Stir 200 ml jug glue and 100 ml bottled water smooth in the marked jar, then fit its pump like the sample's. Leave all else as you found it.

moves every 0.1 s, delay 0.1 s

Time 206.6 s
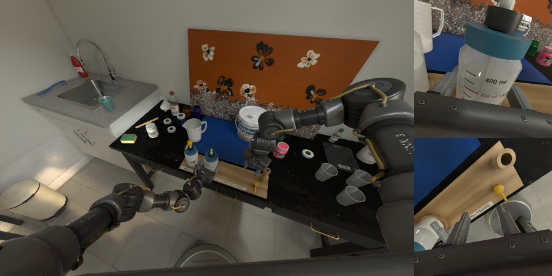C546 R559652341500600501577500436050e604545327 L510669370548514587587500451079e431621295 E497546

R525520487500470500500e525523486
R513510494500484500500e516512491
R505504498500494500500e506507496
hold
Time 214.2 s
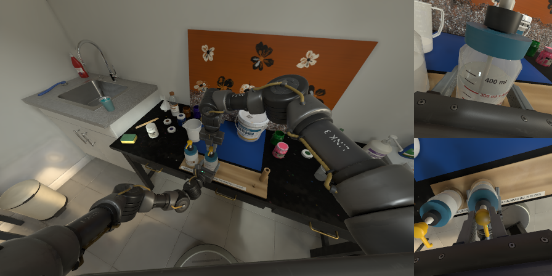C546 R507638366501600501593500464024e553546334 L510670371548514587587500452079e431621296 E497546

R501516500
R501517500
R501518500
R501519500
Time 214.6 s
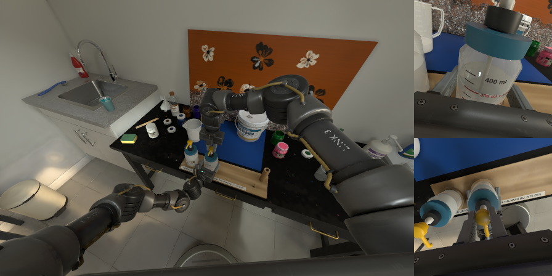C546 R507638367501600502593500464024e553546334 L510670371548514587587500452079e431621296 E497546

hold
hold
R501515500e499505501
R501512500
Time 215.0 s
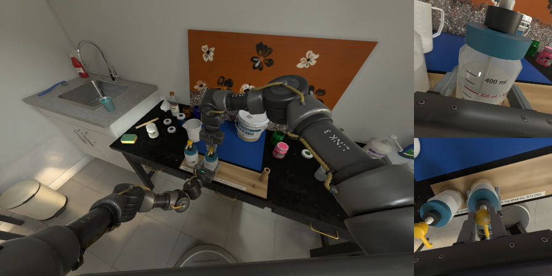C546 R507639367501600502593500464024e553546334 L510670371548514587587500452079e431621296 E497546

R501508500
R501504500
R500501500
R500497500
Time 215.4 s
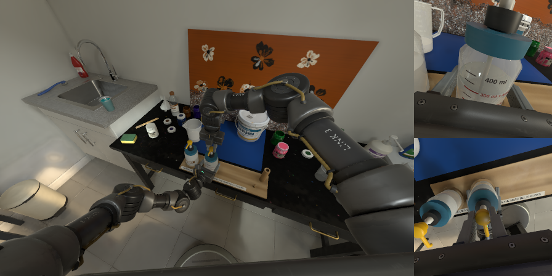C546 R508638366501600501593500464024e554545333 L510669370548514587587500452079e431621295 E497546

hold
hold
R500497499
hold
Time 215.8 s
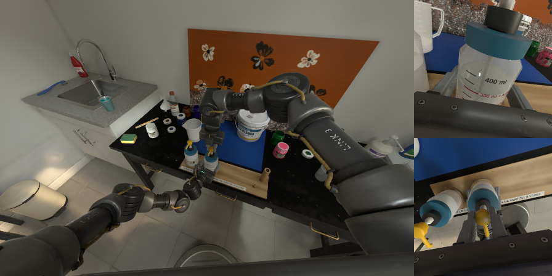C546 R508638365501600501593500464024e554544333 L510669370548514587587500452079e430621294 E497546

hold
R500498500500500500526 L500501500500500500525
hold
L500501499
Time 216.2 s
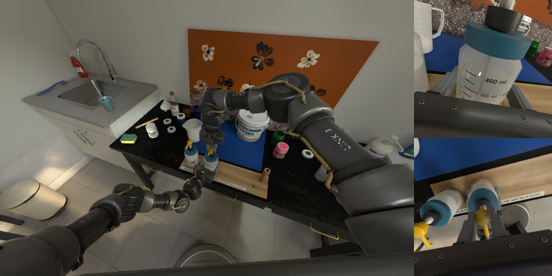C546 R508638365501600501593500464025e554544333 L510669370548514587587500452084e431621294 E497546

hold
R501500499
hold
hold
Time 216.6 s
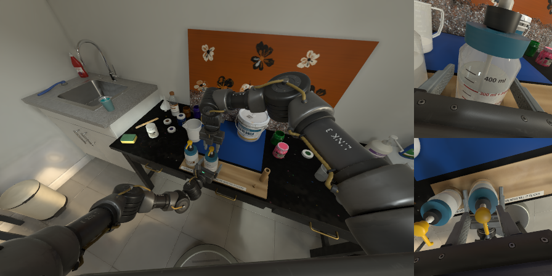C546 R508638366501600501593500464050e554544333 L510670370548514587587500451104e431621295 E497546

hold
R500490500 L495498492
R500471500 L487496479
R502458494503500501500 L481493467
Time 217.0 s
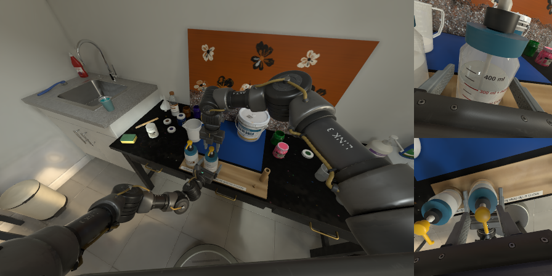C546 R508635365501600501593500464050e554543333 L509669368548514587587500451104e430621294 E497546

R506456484508500504500 L478489460
R512461474512500506500 L480485463
R516469468515500508500e552475494 L486483472
R515478469515500508500e543481493 L492485484
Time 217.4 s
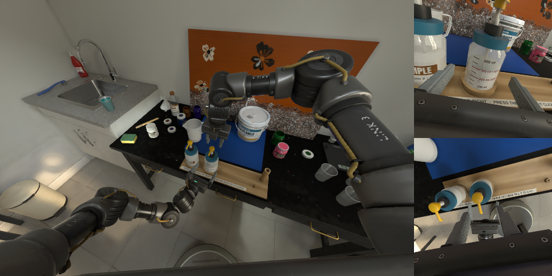C546 R511618359495599513593509465050e567532333 L501664354548514587587500452104e417622292 E497546

R512484474513500506500e531487494 L496492493500500500500
R507489484508500504500
R503496493
R501500498 L500500500
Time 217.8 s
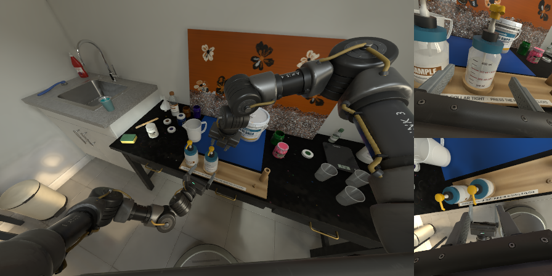C546 R515612350487595529592522467050e580526330 L499661351548515587587500452104e413621291 E497546

hold
hold
hold
hold
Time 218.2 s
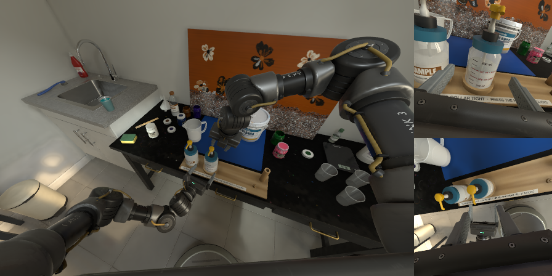C546 R515612349487595529592522467050e581526330 L499661351548514587587500452104e413621291 E497546

hold
R500501500
hold
hold
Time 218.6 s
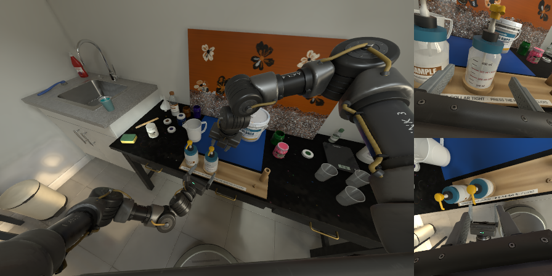C546 R515612349488595529592522467050e580526330 L499661351548514587587500452104e413621291 E497546

hold
hold
hold
hold
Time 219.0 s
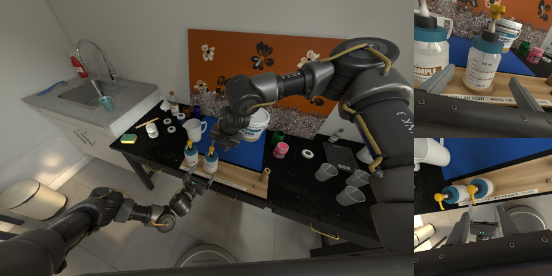C546 R515612349488595529592522467050e580526330 L499661351548514587587500452104e413621291 E497546

hold
hold
hold
hold
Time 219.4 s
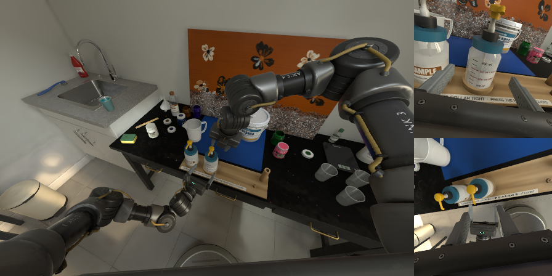C546 R515612349488595529592522467050e580526330 L499661351548514587587500452104e413621291 E497546

hold
hold
hold
hold
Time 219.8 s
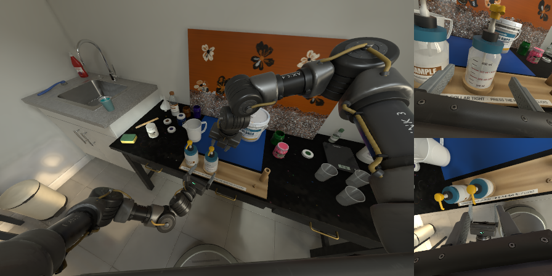C546 R515612349488595529592522467050e580526330 L499661351548514587587500452104e413621291 E497546

hold
hold
hold
hold
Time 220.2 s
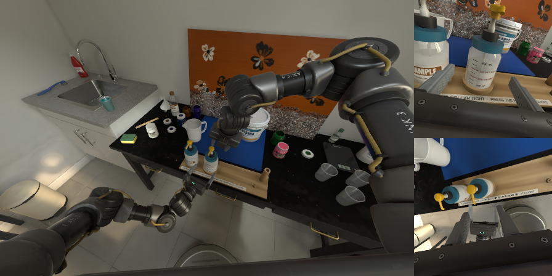C546 R515612349488595529592522467050e580526330 L499661351548514587587500452104e413621291 E497546

done
